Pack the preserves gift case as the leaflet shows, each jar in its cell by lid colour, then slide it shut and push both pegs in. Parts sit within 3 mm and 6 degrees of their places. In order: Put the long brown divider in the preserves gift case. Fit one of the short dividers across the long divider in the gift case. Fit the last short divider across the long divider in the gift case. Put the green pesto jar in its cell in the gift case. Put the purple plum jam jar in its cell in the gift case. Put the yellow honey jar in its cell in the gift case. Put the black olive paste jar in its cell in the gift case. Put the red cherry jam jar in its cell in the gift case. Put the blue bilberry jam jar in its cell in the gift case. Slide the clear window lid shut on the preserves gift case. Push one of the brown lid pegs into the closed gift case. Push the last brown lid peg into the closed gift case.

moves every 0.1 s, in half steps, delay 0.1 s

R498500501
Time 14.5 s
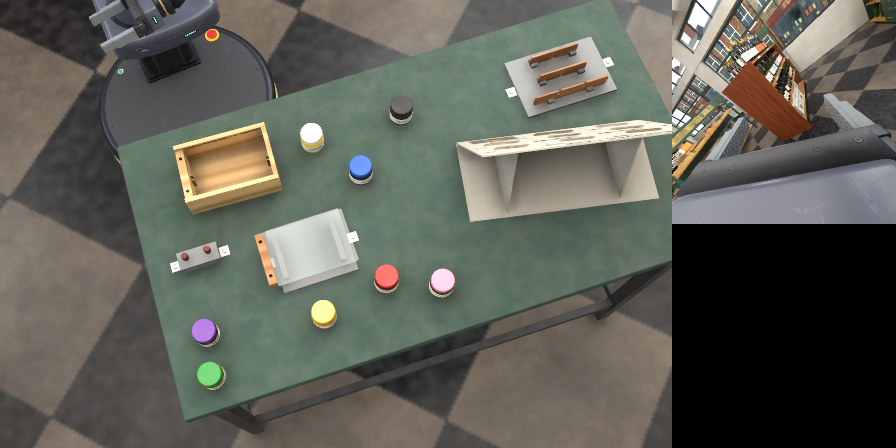C571 R365839471413508451458541581110e365778537

B501502500
B504507499
B507514498
B511522497
B515529496
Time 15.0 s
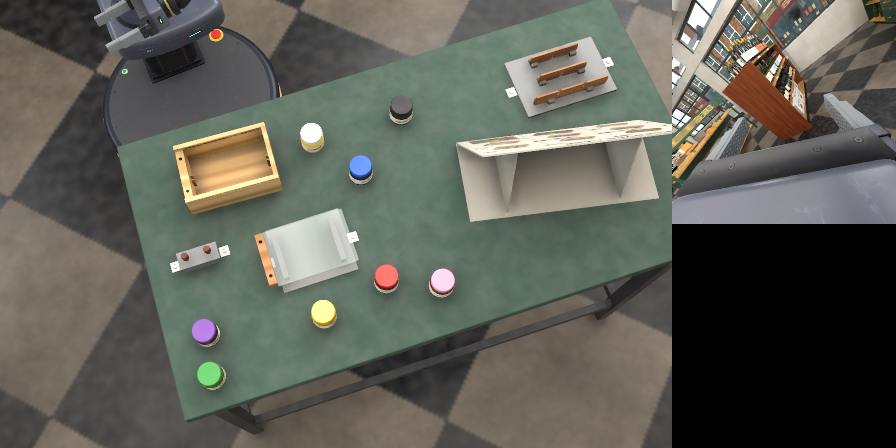C571 R370839470413508452459541581110e371778537

B519535495
B521541495
B524546494
B527552493
R501500498 B529556492
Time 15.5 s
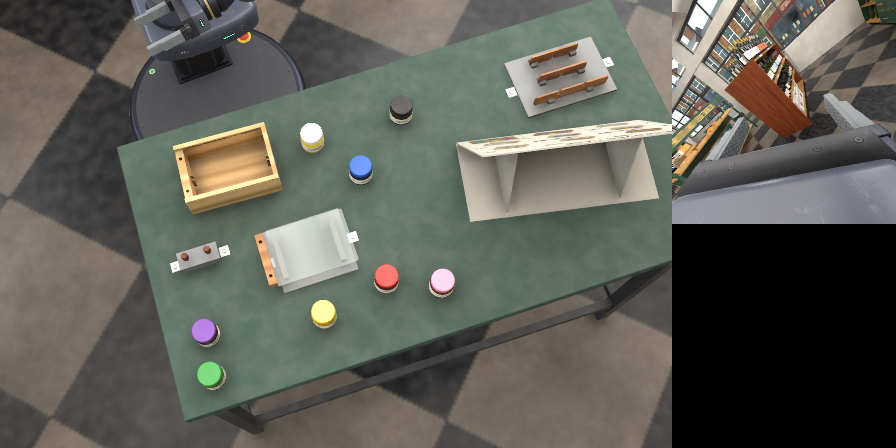C571 R394839468412508454460541582110e397778535

B531558492
B532560492
B532562492
B533564492
B533562492
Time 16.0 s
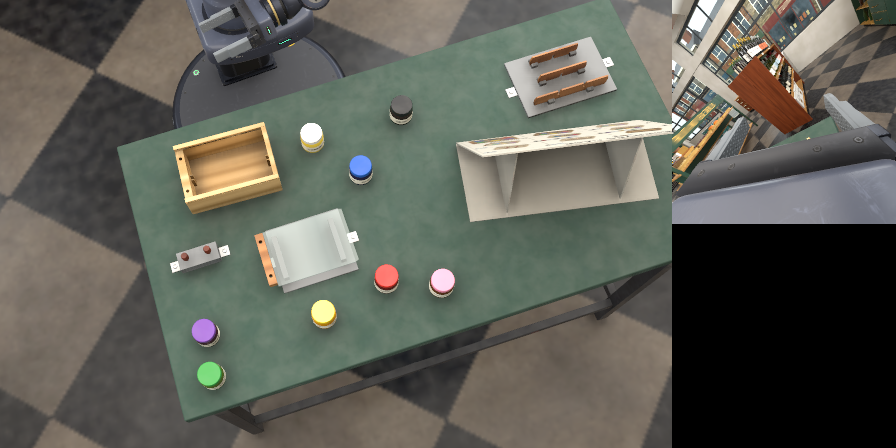C571 R429839464410507456463541583110e434778531

B533561491
B531559492
B530558492
B528554493
B526549494
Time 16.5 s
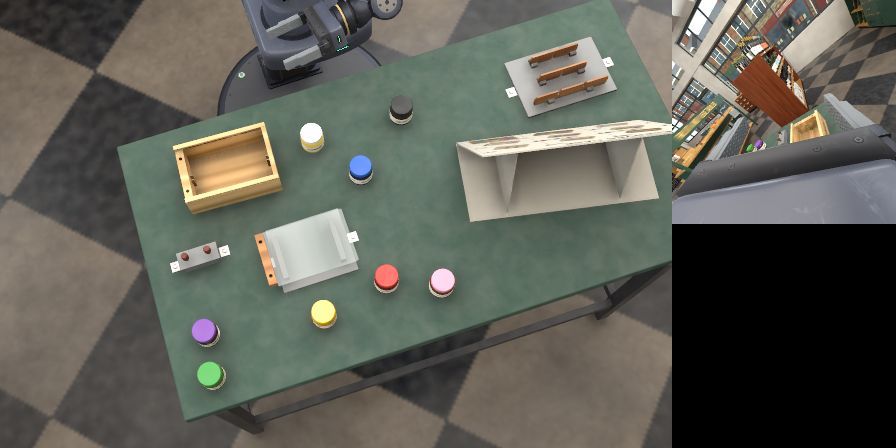C571 R463839459409507459465541584110e468778525

B523544494
B520538494
B516532496
B513525497
B510519497
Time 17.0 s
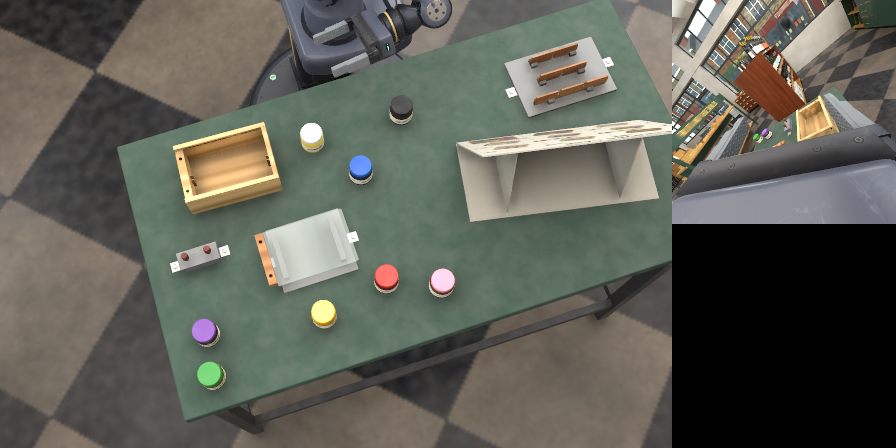C571 R483839456408508461467541585110e490778522

B506511498
hold
hold
R498500501500498500475
R506502500502492499500
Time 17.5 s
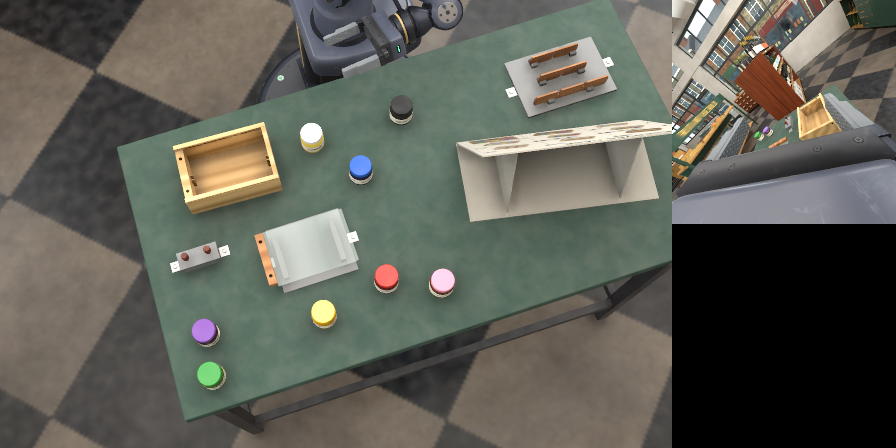C571 R485839455408508461467541585109e493778521

R514506498504484499500
R522510496506474498500
R530512496506466498500
R534512497506464500500
R536514496508462500500
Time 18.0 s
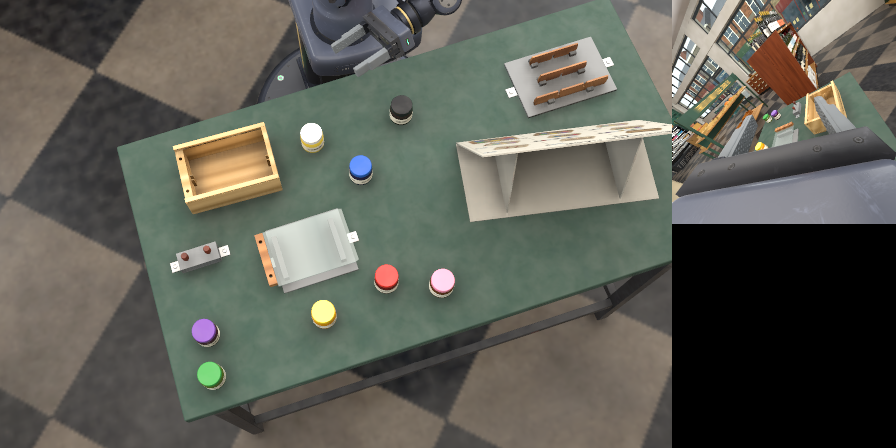C571 R492841454421510440447537576085e488778526

R538516496508462500500
R541516497508462500500
R545518498509462502500
R546518500509462502500
R548520501509462502500
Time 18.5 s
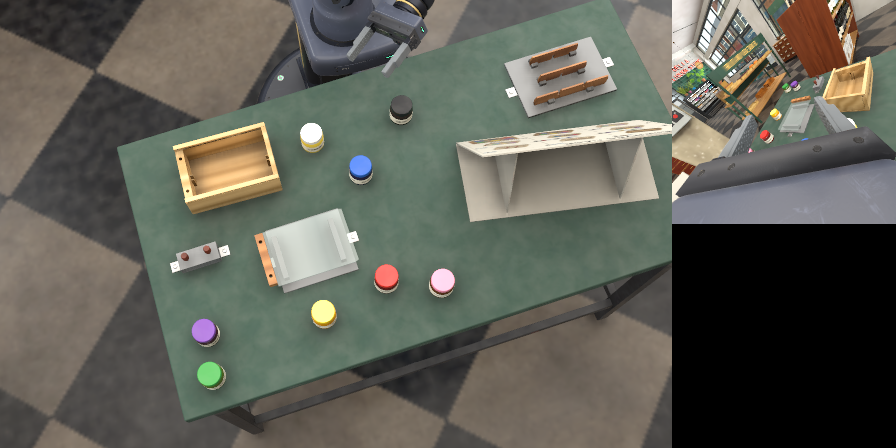C571 R504846453447515416423532555085e481778530

R548520501509464504500
R552520500510464506500
R554520501512462505500
R555522503512462505500
R555522505510462506500
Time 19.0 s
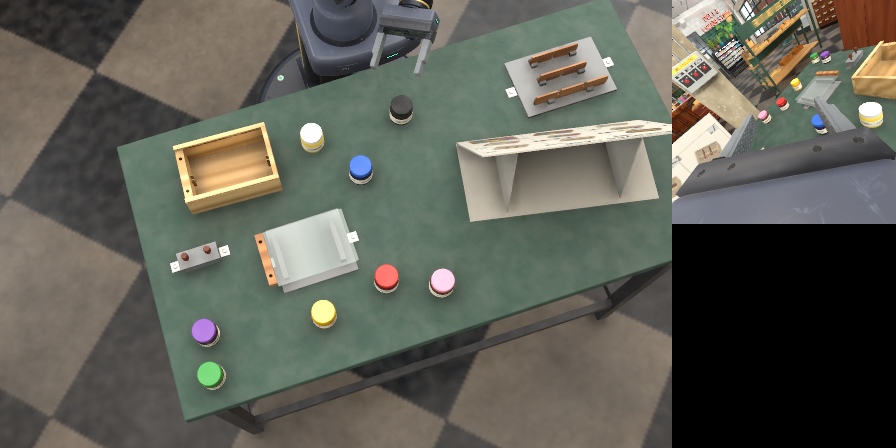C571 R519851454477522405407524528085e477778531

R558524507510462507500
R558524507511464509500
R560524508511464509500
R560526508511464509500
R560526508511464511500
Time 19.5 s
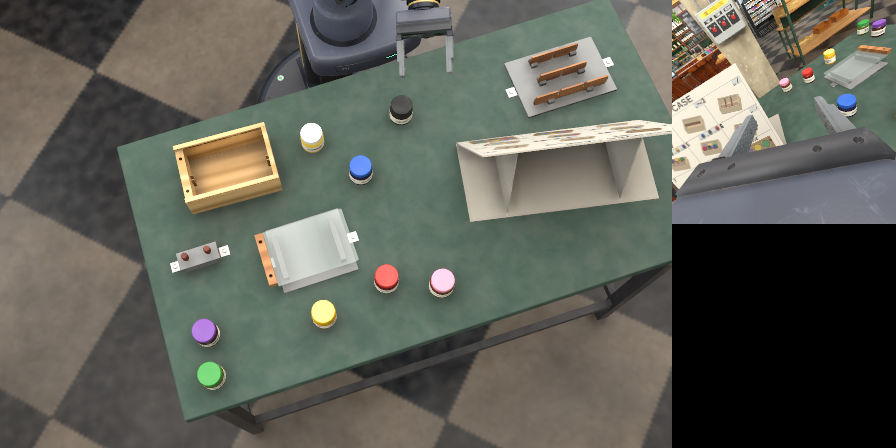C571 R535858455508531405401515496085e476778531

R558526509511464511500
R559524510511464511500
R555524510511466511500
R533514507506478507500
hold
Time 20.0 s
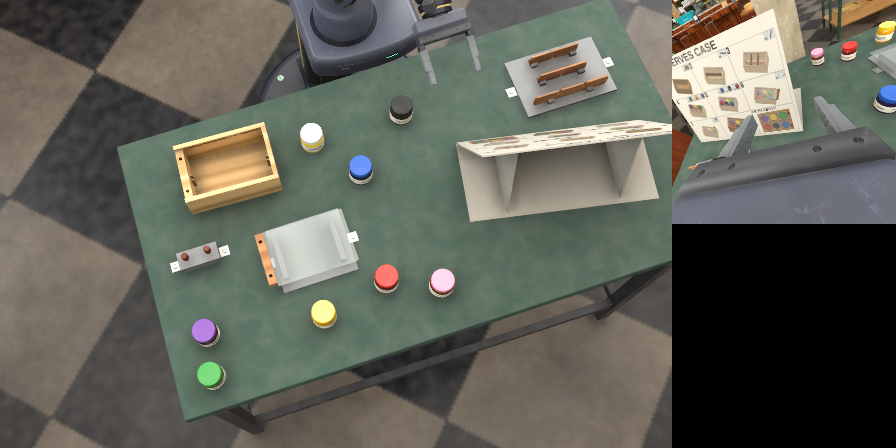C571 R550864457531541414405507469085e479778531

R500500500
hold
R502500499501500502460
R511506503503494503460
R526512505505486505460
R543518507507478509460
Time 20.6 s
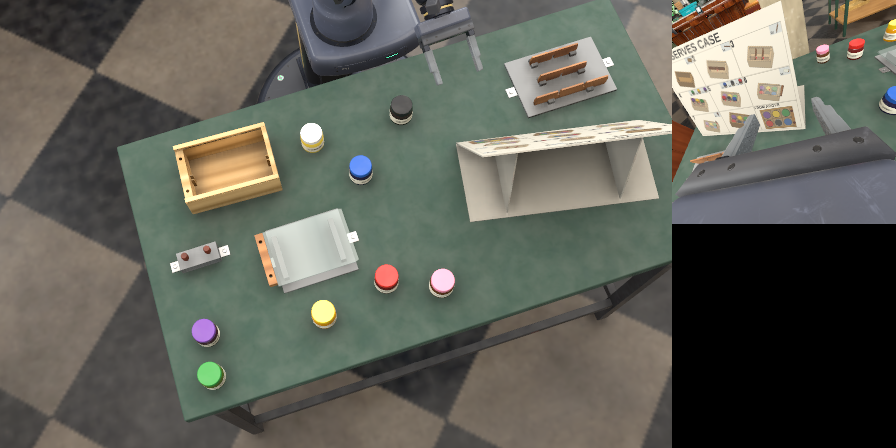C571 R552865458534542416406506465069e480778530

R559524510508472512461
R564530513508468514500
R564528513510466514500
R562528514510464514500
R560526512510466512500
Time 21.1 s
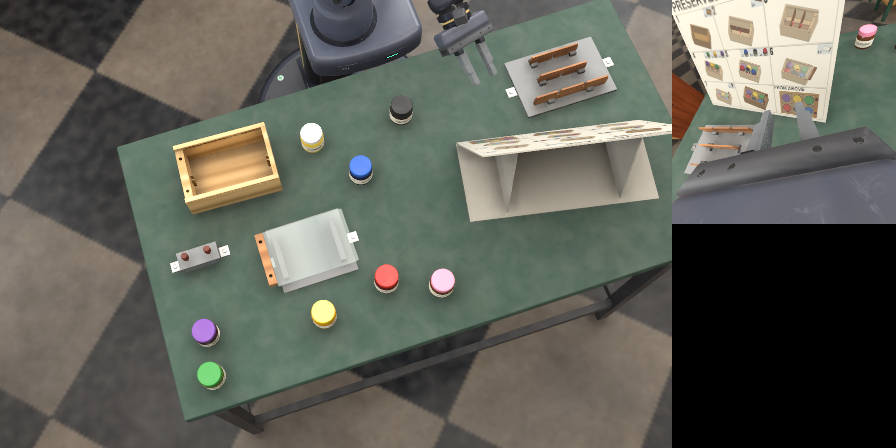C571 R569872460550554432419499441026e490778525

R556524513508466512500
R554522514508464512500
R550522515508464512500
R547520514508466512500
R545518512507464510500
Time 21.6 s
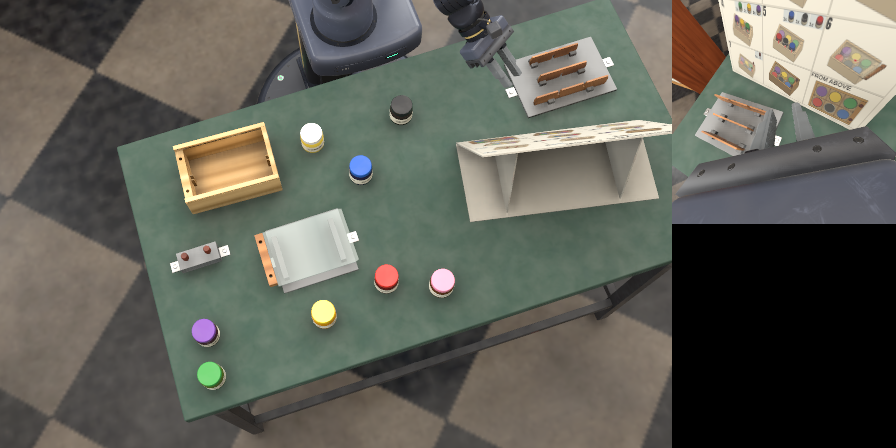C571 R584879463561564454443495418026e500779519

R541518513507464510500
R541518513507464510500
R543518513505466511500
R545518512505466511500
R545518512505464511500
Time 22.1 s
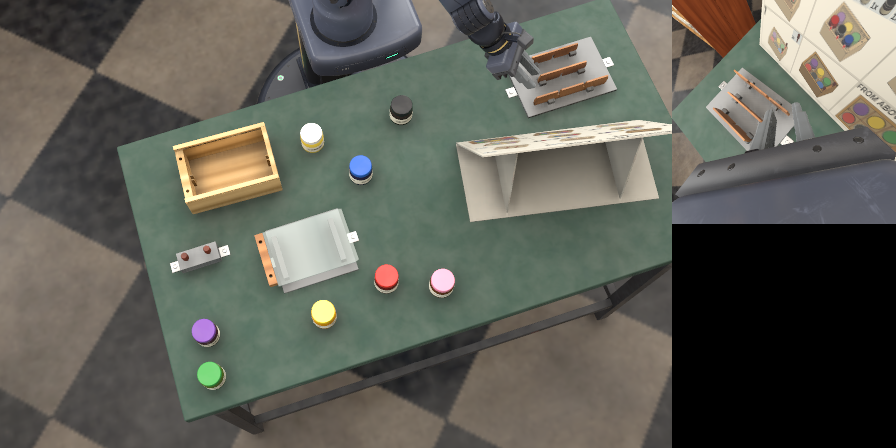C571 R596884466565573479473496404026e509782512

R547520514505464509500
R547520514504464507500
R549522513504464507500
R551522513502464508500
R551522513502464508500
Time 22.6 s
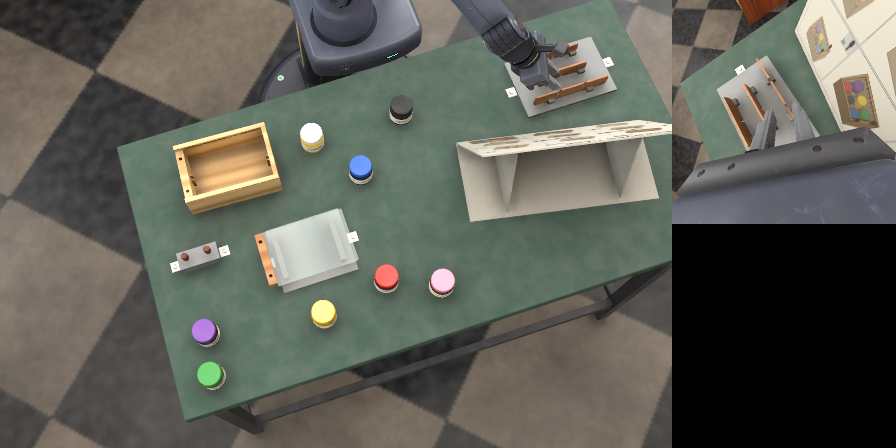C571 R610891469561579503507499400026e523789503

R547520512502468506500
R536516509501476504500
R525510508499482502500
R511504503
hold
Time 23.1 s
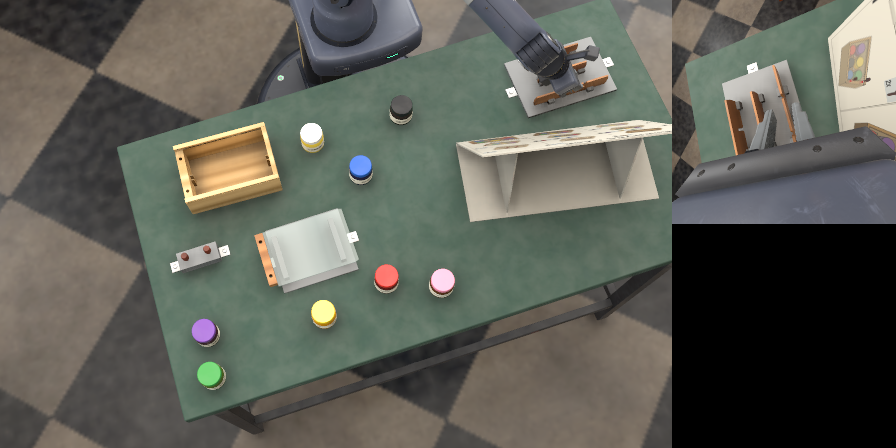C571 R620895472554582517531500405026e532795498

hold
hold
hold
R498496501
hold
R498496501
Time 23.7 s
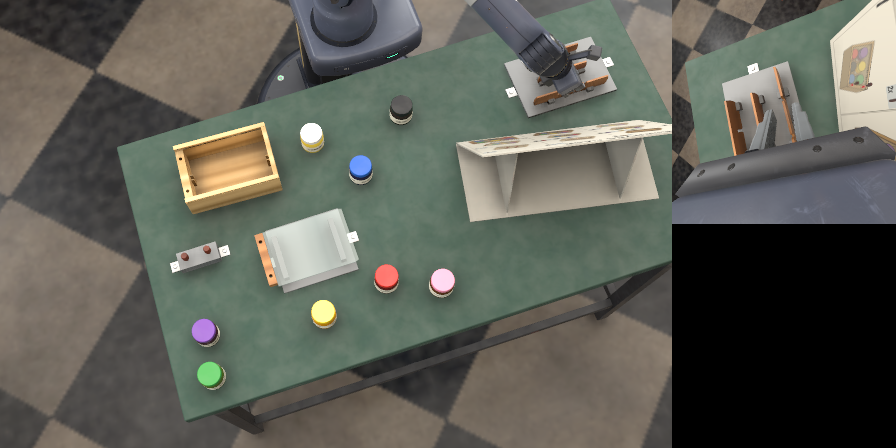C571 R620895472554582517531500405026e532795498

hold
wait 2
R501514502
R502528501499498498500
R501534502
R498530501
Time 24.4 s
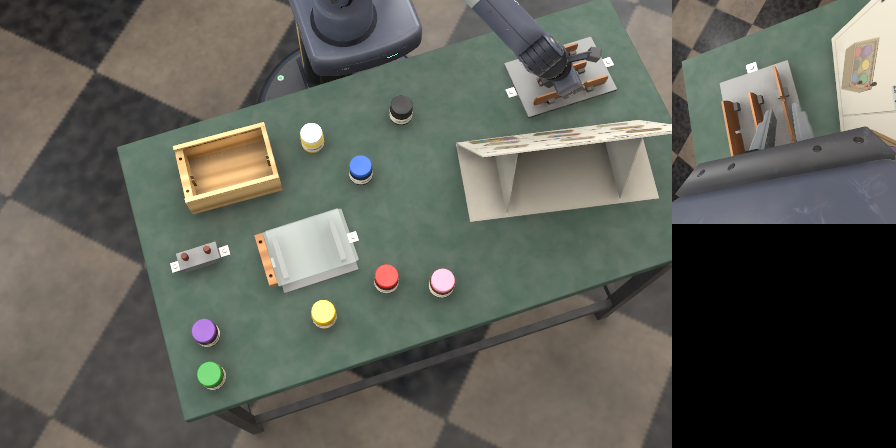C571 R621899472555582517531499405026e534797497

R498520501
R496510501
R496504501
hold
hold
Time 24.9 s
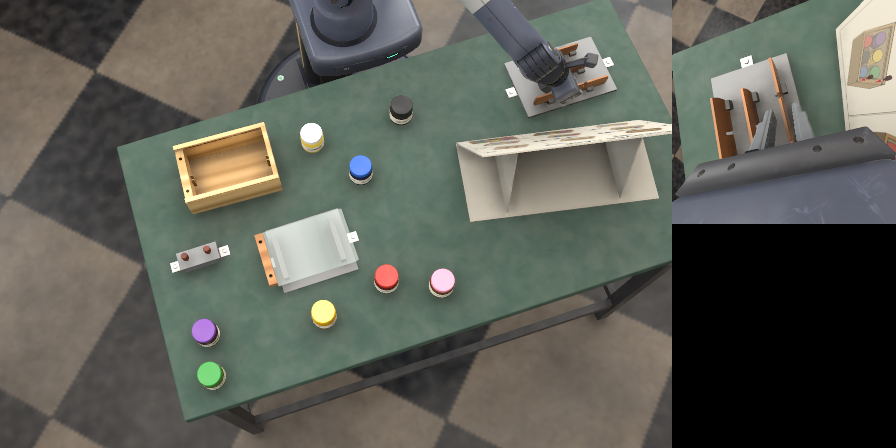C571 R621903472555582517531499405026e536799496

R498498501500500500474
hold
hold
hold
hold
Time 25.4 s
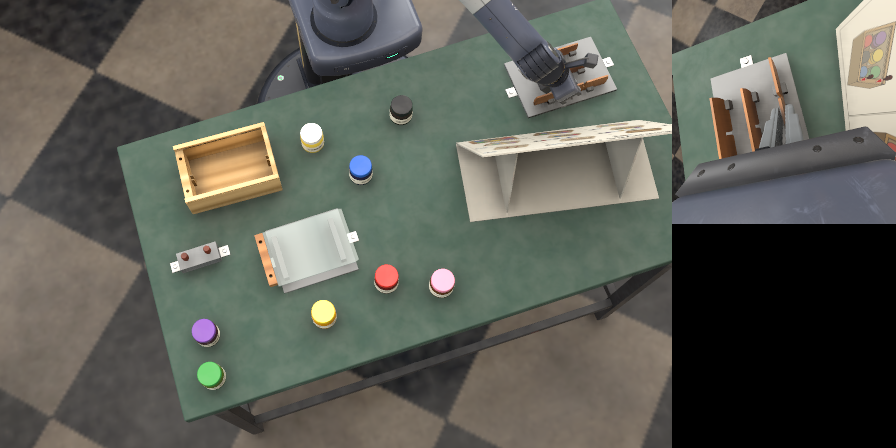C571 R621903472555582517531499405004e536799496

hold
R498496501
R498482501
R498468501
R498464501
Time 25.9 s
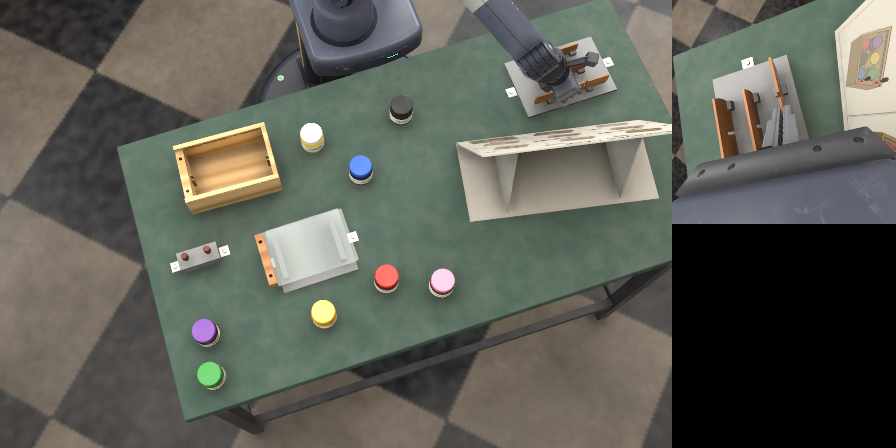C571 R621900472555582517531499405003e534797497

R498468501
R498480501
R498492501
hold
hold
R485498498501508498500
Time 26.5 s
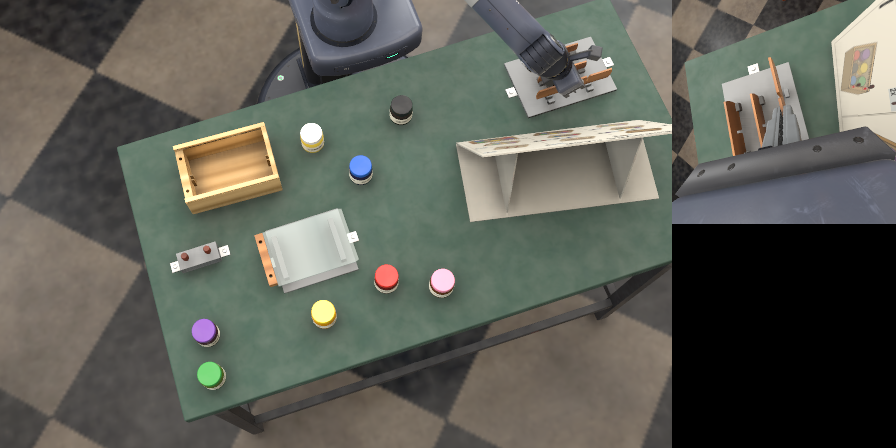C571 R621896472555582518531499405003e532796498

R472498497505516496500
R457498495507524494500
R446498494505532495500
R440498492505536495500
R437498491503538495500
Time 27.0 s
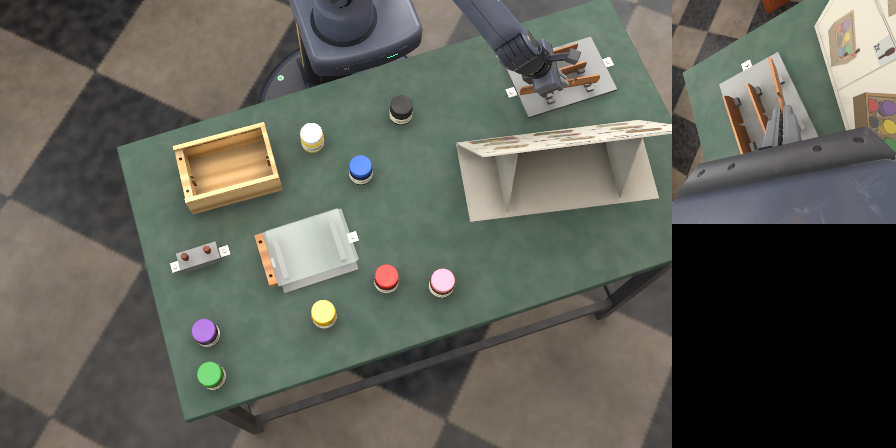C571 R610896470562578507508503400003e524790501

R437498489501538496500
R437494489501538496500
R434494487499538498500
R432494486498536501500
R429494485498538501500
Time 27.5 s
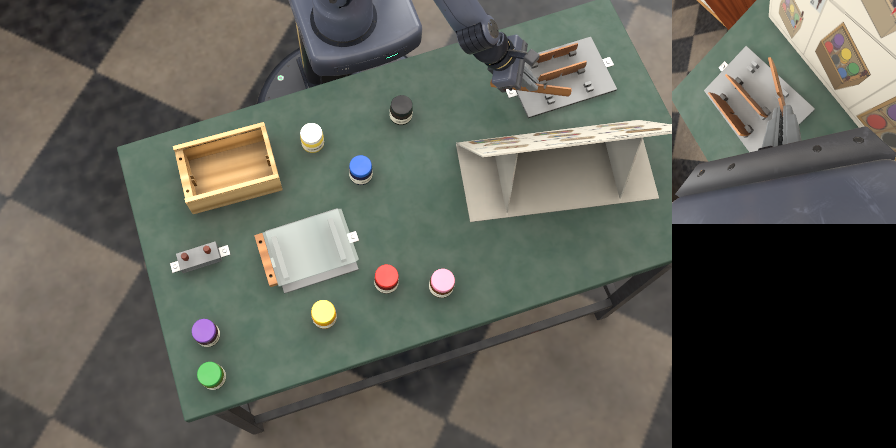C571 R592895467563576485473504404003e513784508

R427492483498538499500
R427492483496536501500
R424492482496536501500
R424490480496538501500
R424488480494538502500
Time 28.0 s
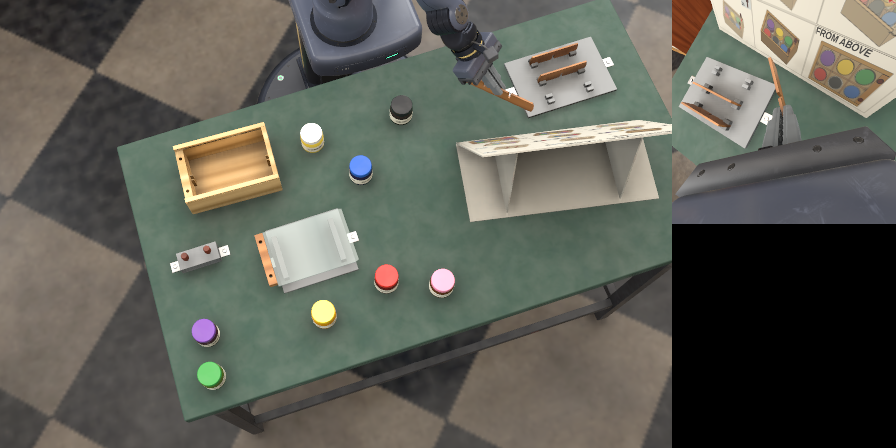C571 R572892463554575462441502419003e501780516

R421486478494538502500
R419486479497536503500
R417484478499536502500
R416482476496538501500
R416480476496538499500
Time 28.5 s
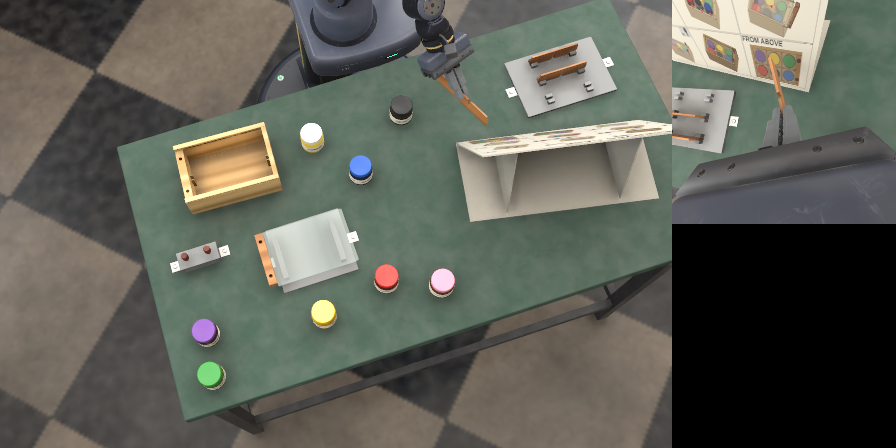C571 R550888458536574444417499444003e489778525

R420478475496538499500
R423478476498538499500
R425480477498538499500
R425482477498538499500
R425484477499538498500
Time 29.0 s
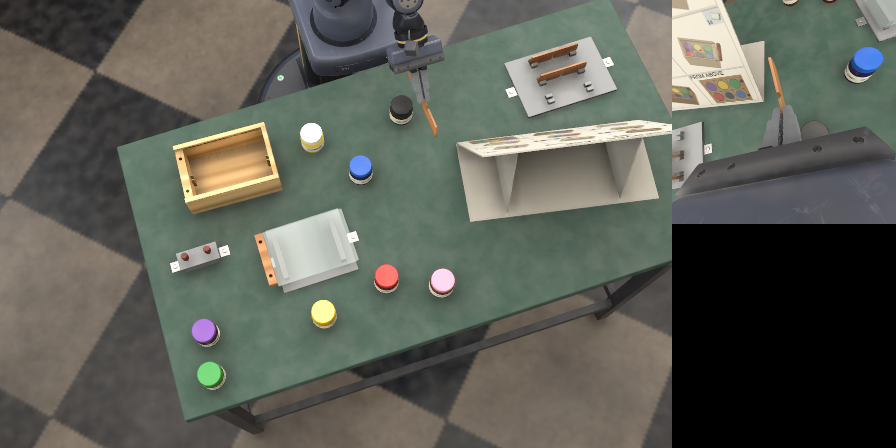C571 R529883452516572433403499477003e480778534

R425486477501538498500
R425488477502538499500
R425490475502538499500
R425490475502538499500
R425492475502538499500
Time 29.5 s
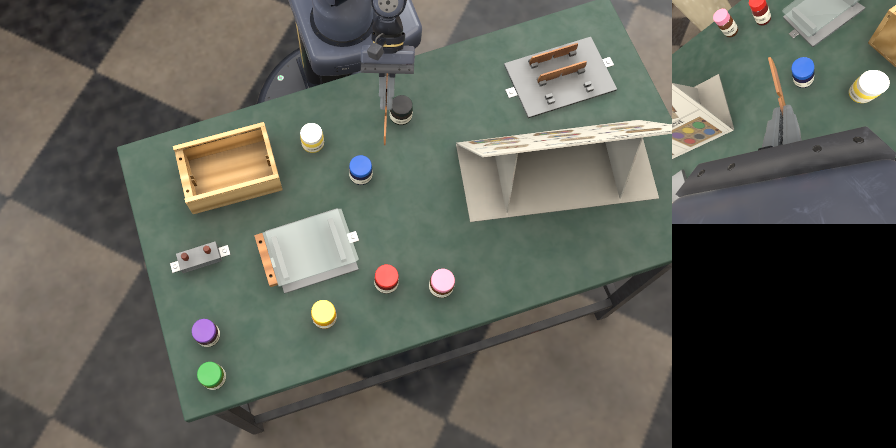C571 R508880447493574433401502512003e479779539

R423494476502538501500
R421496477502538501500
R421496477502538501500
R418496475504538499500
R418498473504538499500
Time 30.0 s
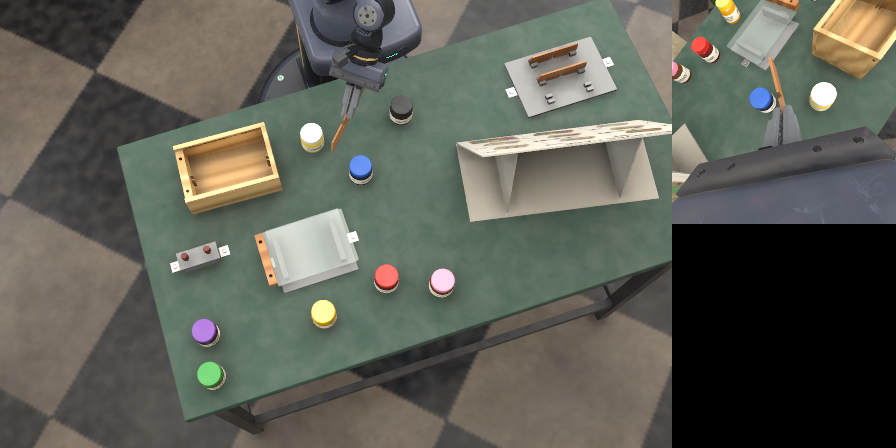C571 R486879442471576442411501546003e484778536

R416500474504540501500
R416502474504538501500
R411502473504538499500
R408504470504538499500
R406504468504538499500
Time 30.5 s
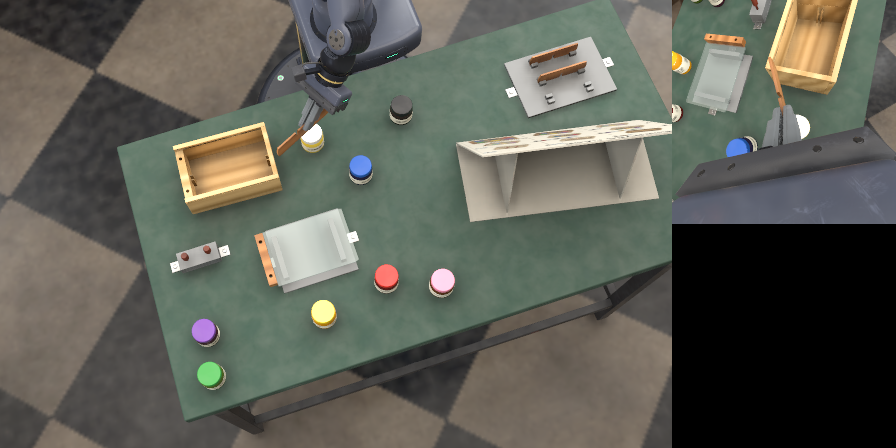C571 R462880436455579460433500574003e487778523

R402506467502536499500
R397508467502536499500
R397508465502536499500
R398510462499534498500
R405510464498530499500
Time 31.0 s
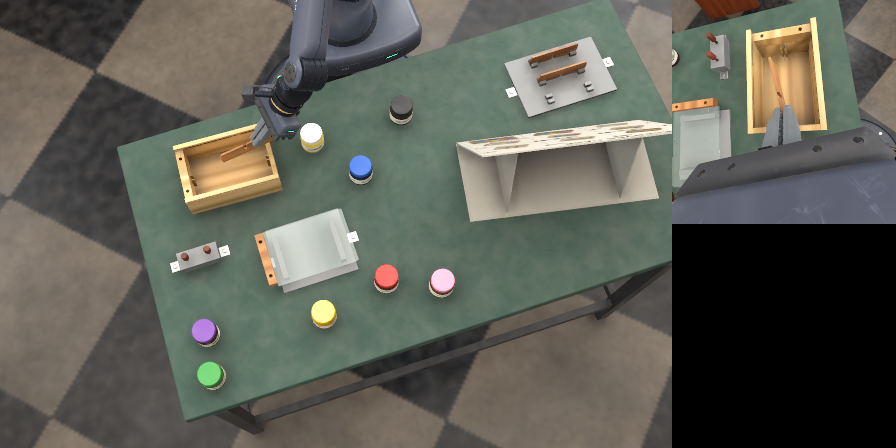C571 R435883428446581478461499592003e481781504

R424508474498524499500
R447504482498516501500
R474500489
R491500496500502500500
hold
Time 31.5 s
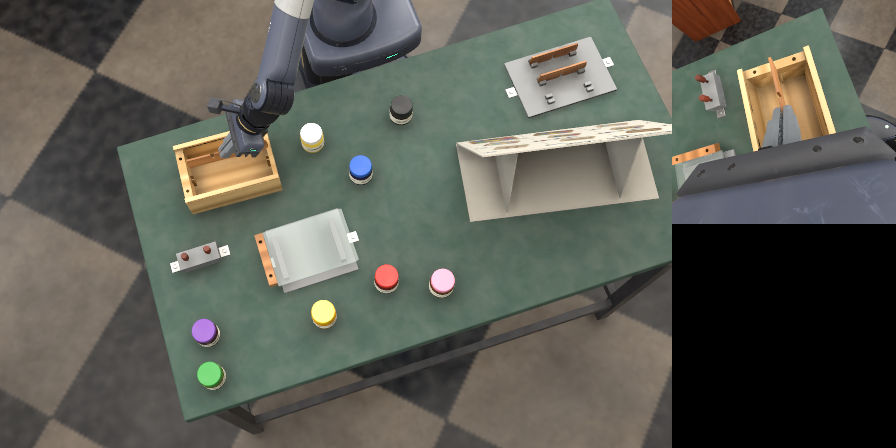C571 R422884424445582485474500596003e476784496

hold
hold
hold
R502500499
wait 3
R495508497
R490518494
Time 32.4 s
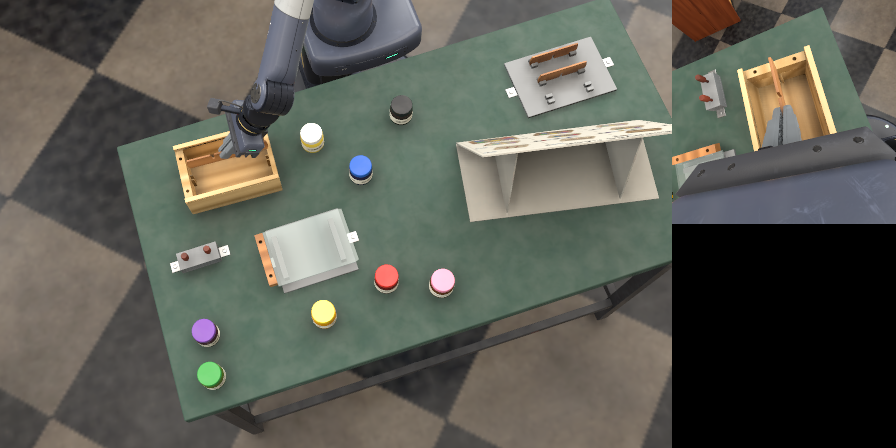C571 R422885424445582485474500596003e476784496

R492528494
R498532499498498501500
R501536502
R501534502
R500532500
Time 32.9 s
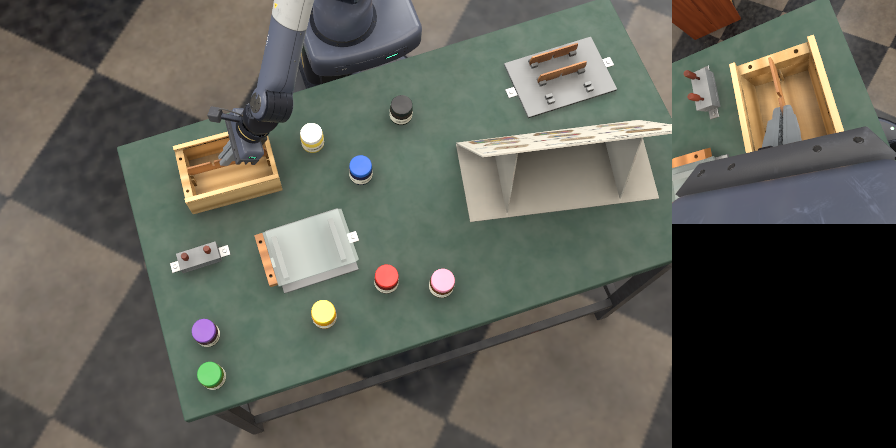C571 R421893423445582484473501596003e474787490

R500530500
R500526500
R501526502
R501524502
R500524500
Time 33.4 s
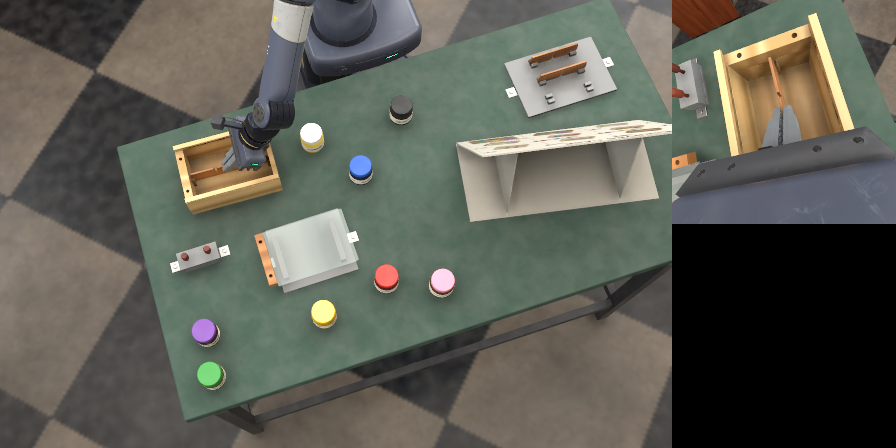C571 R421901423445582484473501596003e472789485

R500518500
R501512502
R501506502
hold
hold
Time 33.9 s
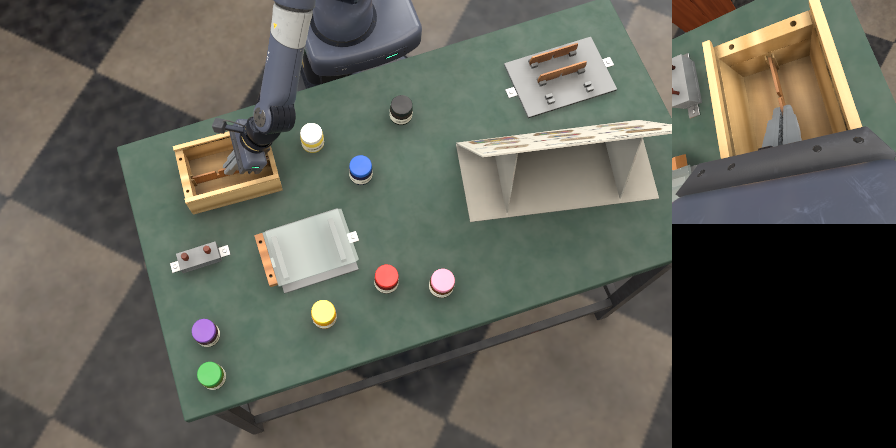C571 R421904423445582484473501596003e471791483

R500500500501500502515
R500500500501500502509
hold
hold
R499496502
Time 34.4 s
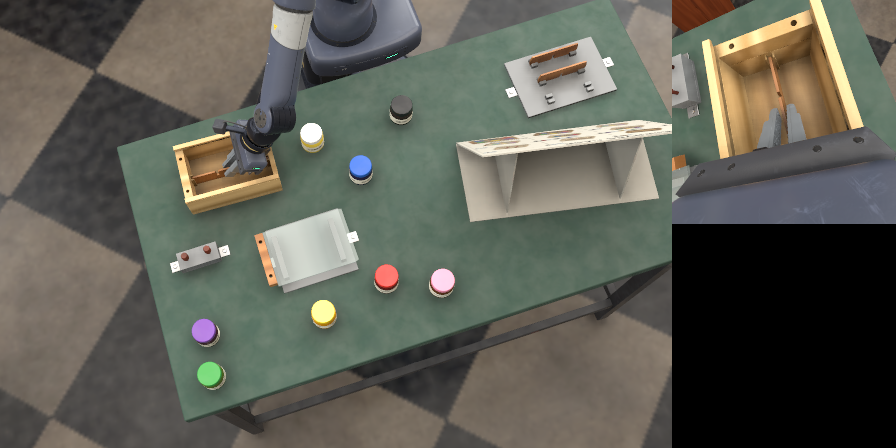C571 R421904423444582484473500596012e471791483

R499480502
R501460502
R500444500
R500436500
R500444500
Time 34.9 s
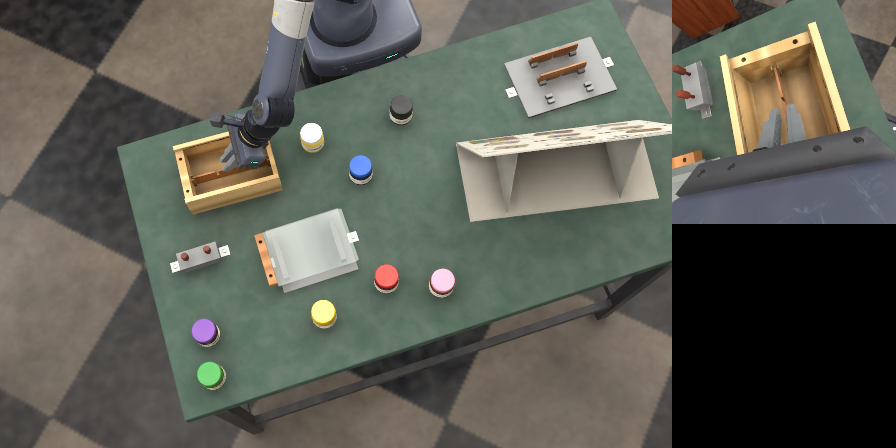C571 R421893423444581484473501596012e474787490

R500458500
R500478500
hold
hold
R511498509500508500514
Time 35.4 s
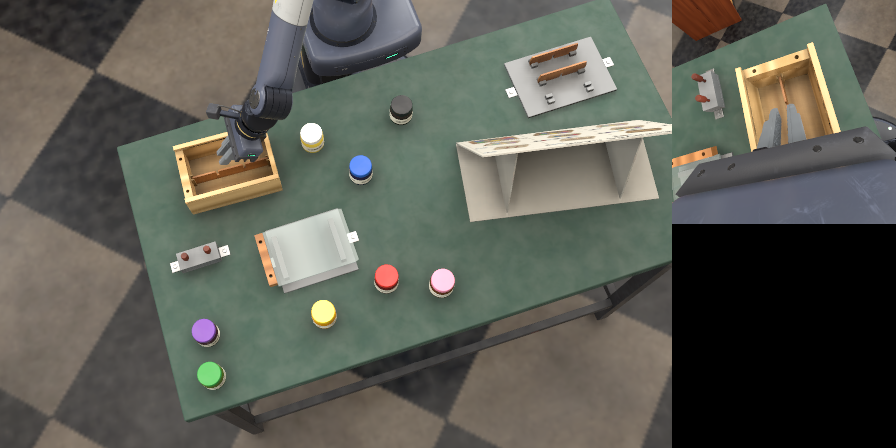C571 R421888423444582484473501596012e475785493

R526494520500518500500
R545490529500526500500
R556490536500532500500
R563488540500536500500
R564488542500538500500
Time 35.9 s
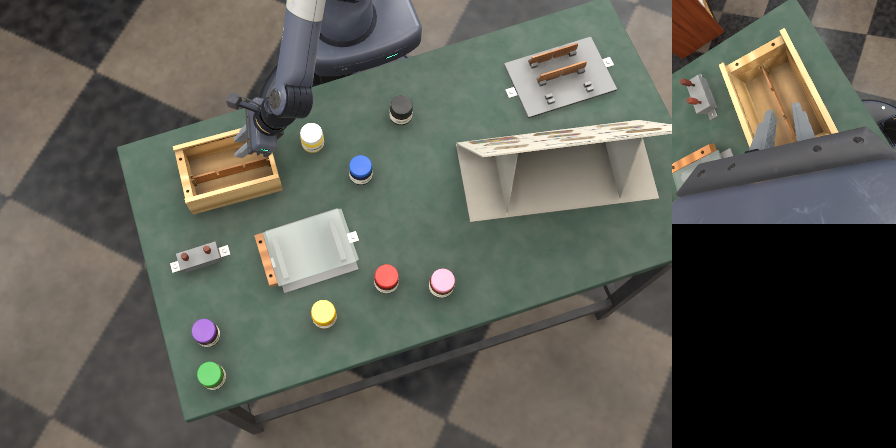C571 R434885430442582498497501600026e480784496

R566488542500538500500
R566490542500538500500
R568492541500538500500
R570492541500540500500
R569492539499540498500
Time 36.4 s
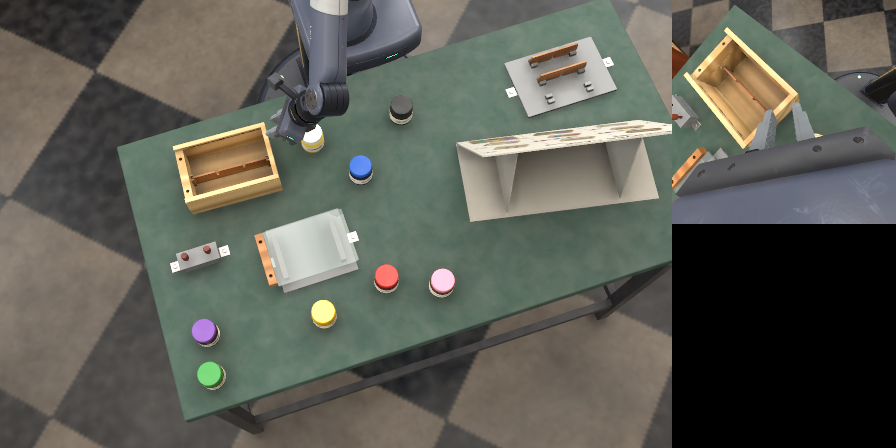C571 R453883441445582517532502595026e486783497

R572494540499538498500
R573496540500538500500
R575496539502540499500
R577498539501540498500
R577498539499538498500
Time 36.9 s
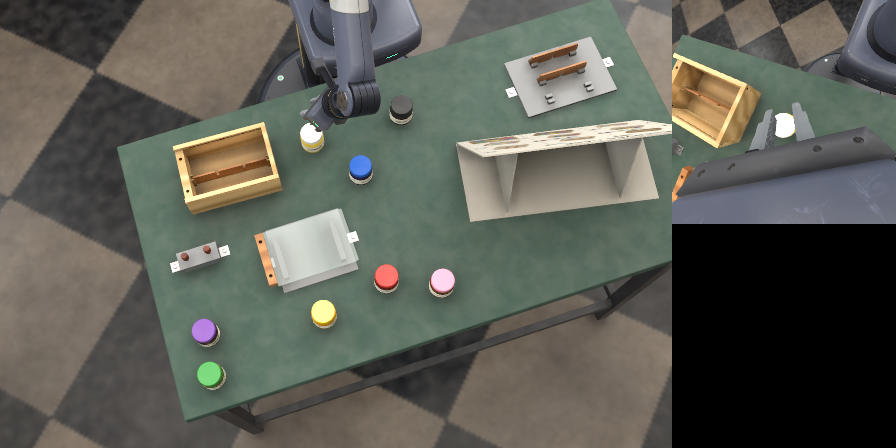C571 R474882451455582535564502577026e491783497

R579500538500538500500
R583502537500538500500
R584504534499538498500
R587504536499540498500
R587506536499540498500
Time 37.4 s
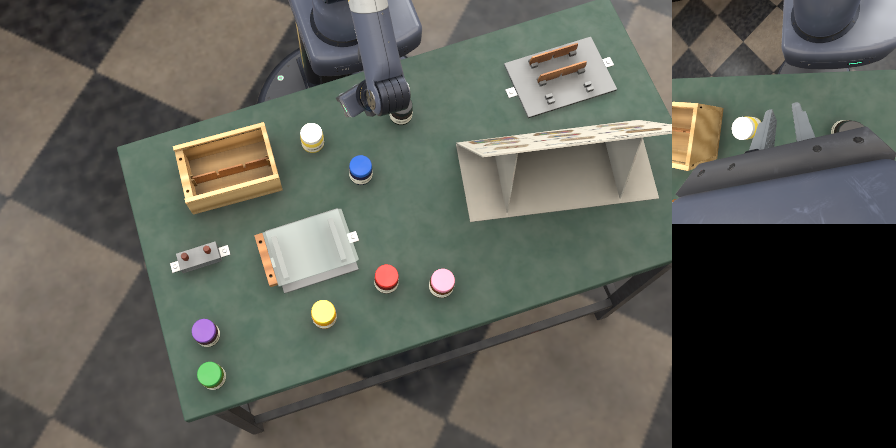C571 R497882460470582548586502550026e495783497

R586506534499538498500
R581506529499538498500
R572508526499540498500
R567508525499540498500
R569506524499540498500
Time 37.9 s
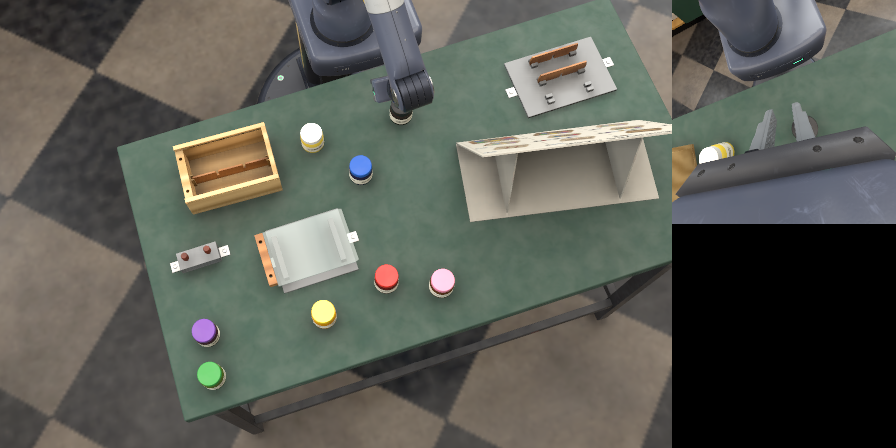C571 R518884467489583555598502517026e499784497

R571506524499538498500
R572508526499538498500
R574508527499540498500
R575508525498538499500
R577508524498538499500
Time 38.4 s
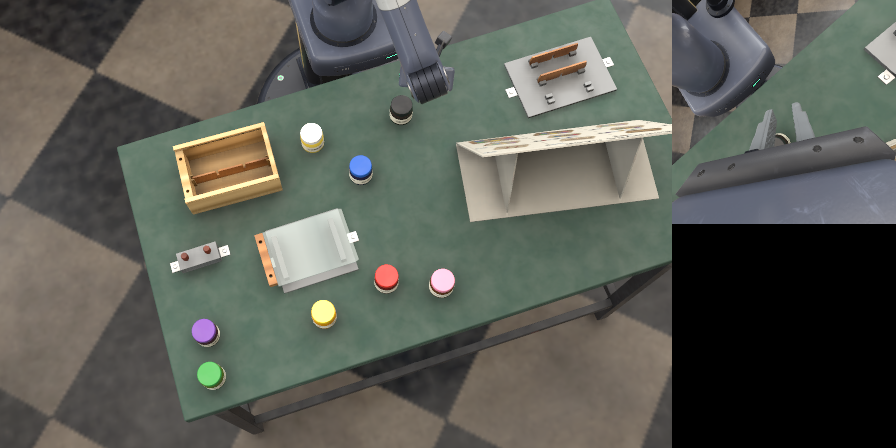C571 R538886473509583555598501482026e502784499

R578510526499540498500
R578508526499540498500
R580508525498540499500
R580508525498538499500
R584510526499538498500
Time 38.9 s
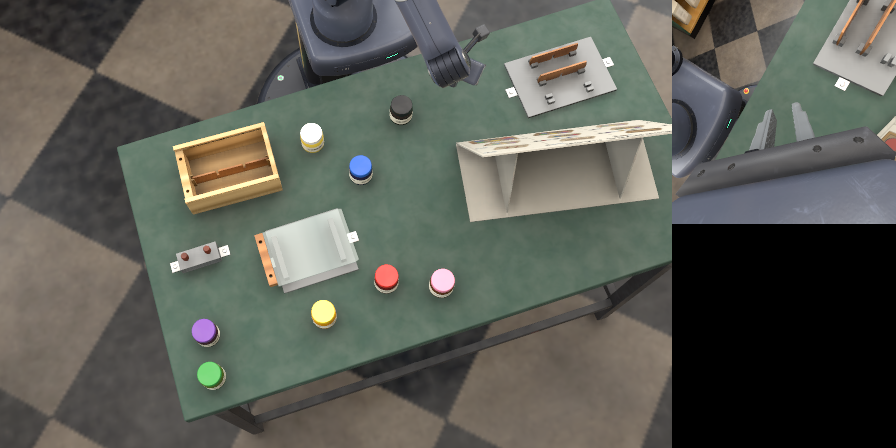C571 R560888480528584548586501449026e506783502

R584510526499538498500
R582510525498538499500
R584510526498540499500
R584510526498540499500
R586510526498540499500
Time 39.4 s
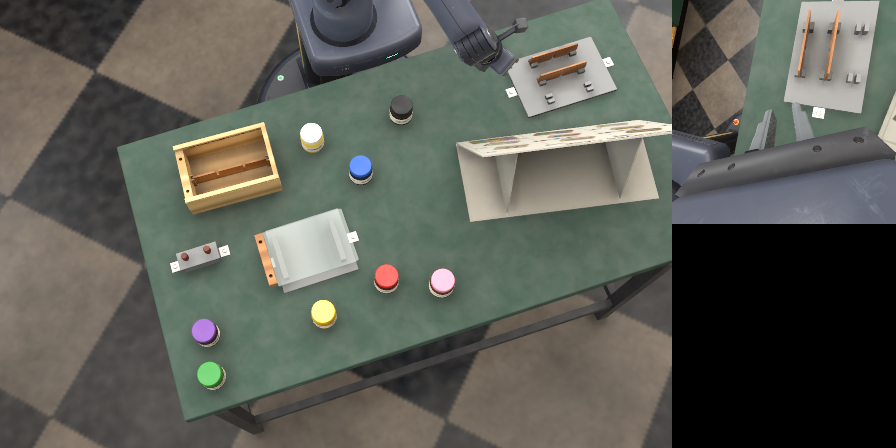C571 R584891487542584535562501422026e512784506

R586510526498538499500
R586510526498536499500
R581510523498534499500
R563508518499528498500
R541504511499518496500
